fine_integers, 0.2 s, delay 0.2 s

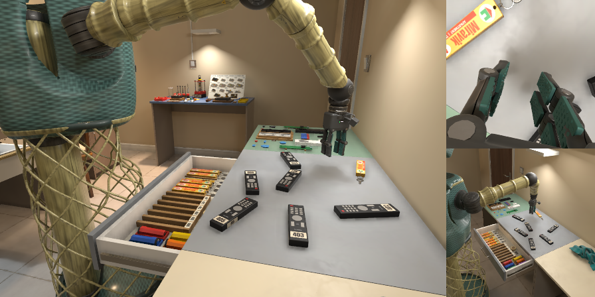R 874 -434 883, 0 1 -100, -99 11 0, 43. Base. Camera 142 -1203 1214, 33 89 -31, 94 -35 -1
87379,-43415,88272,-20928,23376,95,4287,0,0,0

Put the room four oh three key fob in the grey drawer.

95003,-47753,87949,-13901,28082,-27,4288,2,0,0
